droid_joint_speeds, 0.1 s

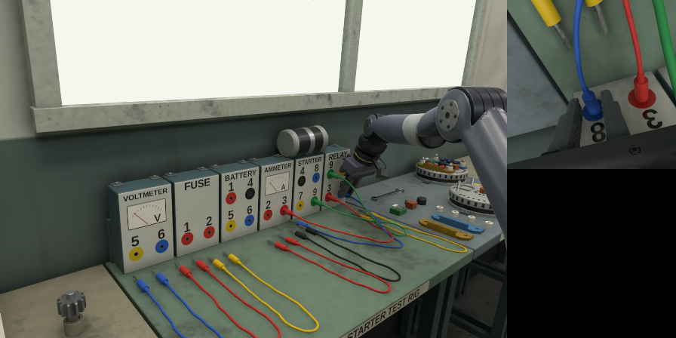R joints 18 59 40 13 61 -33, 740 -181 51, 39 7 -92, -19 98 0, 24. Torso joints 388. Base. Camera -78 557 423, 85 -44 -28, -45 -89 3

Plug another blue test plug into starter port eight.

[0.04, -0.27, 0.07, 0.04, 0.16, -0.06, 0.78, 0.001, 0.000, 0.000, 0.00]
